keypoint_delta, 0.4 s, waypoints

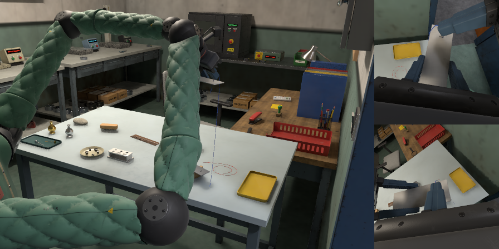R 97 223 1074, 49 64 59, 69 14 -71, 0. L 52 247 1125, 47 72 -50, -73 0 -69, 49. Camera 676, 1 35 94, 100 -3 0

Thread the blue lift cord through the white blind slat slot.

R500500500 L500500500503500503497500497
